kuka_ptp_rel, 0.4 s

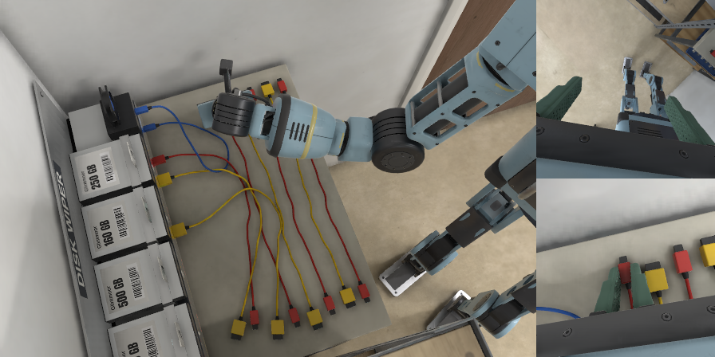R joints 30 8 47 81 -43 -86 61, 308 -659 17, -22 -54 -81, -93 38 0, 15. L joints 111 50 -74 129 114 -104 83, 293 199 384, 0 0 -100, 0 -100 0, 110. Torso joints 519. Camera 599 -167 1030, -23 -27 -93, -75 66 0

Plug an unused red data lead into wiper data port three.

R: PTP_REL {A1 -1.72, A2 0.26, A3 -3.05, A4 10.78, A5 5.12, A6 -4.63, A7 -12.21}
R: GRIP(0.3)
